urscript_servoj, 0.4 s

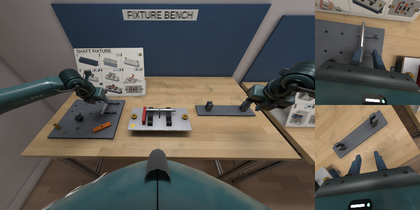R joints 70 83 -68 122 -112 83 63, 431 -398 153, 37 -17 -91, -40 -92 1, 38. L joints 77 61 -86 104 -114 65 41, 535 290 86, 43 -5 -90, -12 -99 0, 31. Torso joints 426. Base. Head 0 46. Camera 110 0 491, 70 0 -72, 0 -100 0
servoj([1.2287, 1.4428, -1.1867, 2.1257, -1.9617, 1.4403, 1.0957]) # right
rq_move(166) # right
servoj([1.3501, 1.0660, -1.4942, 1.8185, -1.9928, 1.1264, 0.7167]) # left
rq_move(182) # left
set_torso([0.426])
set_base([0.000, 0.000, 0.0000])
set_head([0.0001, 0.7984])

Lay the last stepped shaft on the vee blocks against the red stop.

servoj([1.2889, 1.0619, -1.5121, 1.7770, -2.0722, 1.0863, 0.8098]) # left
set_head([0.0018, 0.7968])
